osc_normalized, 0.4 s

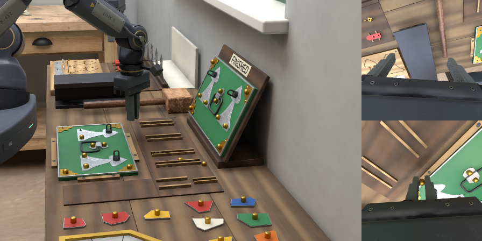R 448 139 62, 0 0 -100, -39 -92 0, 12. L 330 451 228, 0 0 -100, 0 -100 0, 110. Base. Camera 775 -1411 590, -12 94 -32, 99 13 1

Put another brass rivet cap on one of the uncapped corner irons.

[-0.316, 0.312, -0.070, -0.009, -0.005, 0.264, 1.00, 0.000, 0.000, 0.000, 0.000, 0.000, 0.000, -1.00, 0.000, 0.000, 0.000]
